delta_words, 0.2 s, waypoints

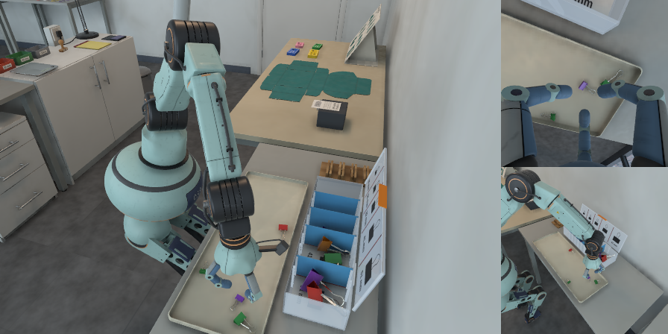R -21 654 462, 6 100 0, -48 3 -88, 42, tips 0 -28 133, 25 15 133, -25 15 133. Base. Camera 714, 0 59 81, 100 0 0

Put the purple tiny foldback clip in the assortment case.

R left 9 down 3 away 1 ccw 1 tipleft 3 close 3t500497503i497498499m504498499 B499500500
